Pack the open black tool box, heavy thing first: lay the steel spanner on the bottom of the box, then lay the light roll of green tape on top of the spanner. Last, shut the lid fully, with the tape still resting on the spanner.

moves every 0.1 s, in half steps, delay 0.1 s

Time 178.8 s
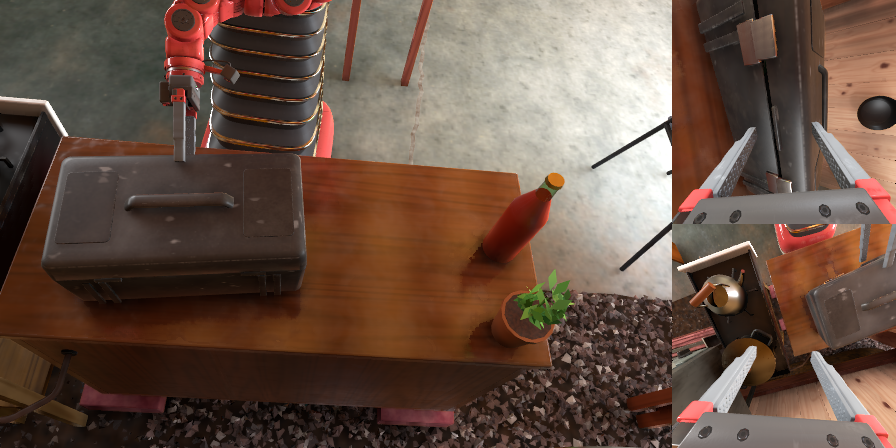C559 R373626358500600500592500460080e392555403 L448681381506544411503410456080e490649460

L502510502504500500500
L502510502
hold
hold
L502494506e503490490
L501480514
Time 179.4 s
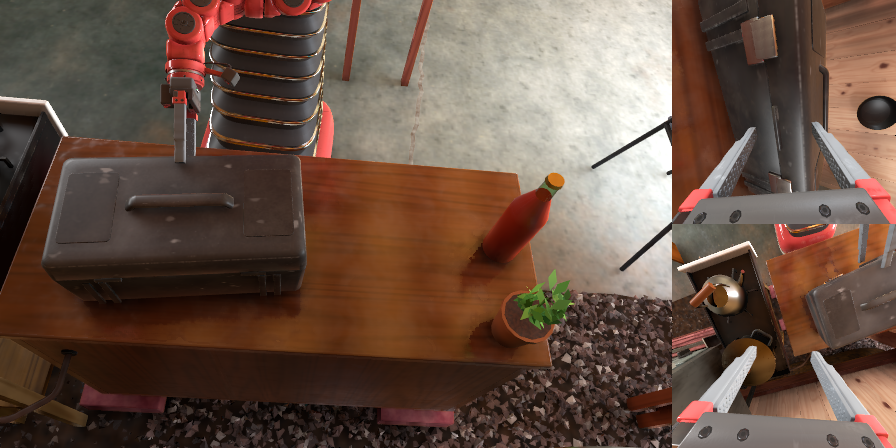C559 R373627358500600500592500460080e392555403 L448682381506544410503410456080e490649461

L499464538
L497448562
L496436572
L495428568
L496432550
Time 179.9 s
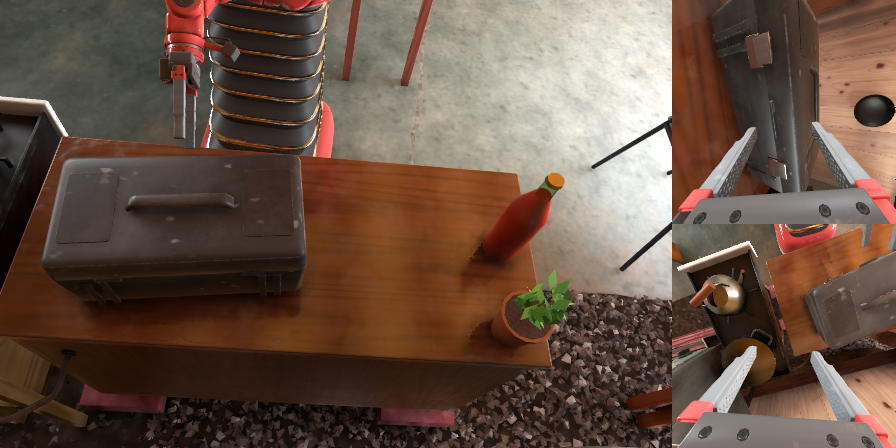C559 R373626358500600500592500460080e392555403 L448672392506546411503411454080e492645462

R502498504 L497444534
L501464518
hold
hold
hold
